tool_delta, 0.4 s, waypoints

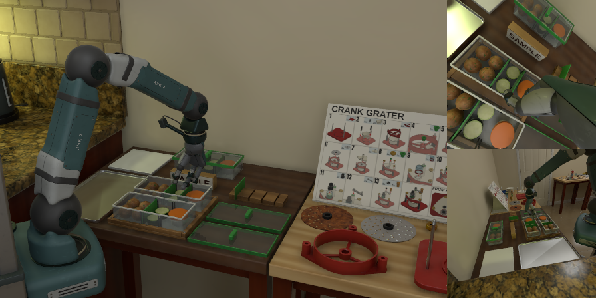R -114 705 1457, -31 80 -52, 41 61 68, 0, tips 56 55 109, 20 47 120, 5 40 64. Base. Camera 797, 0 38 93, 100 1 0

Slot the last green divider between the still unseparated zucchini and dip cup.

R427606416499501501500t500499500i500499500m500500500 B500500500
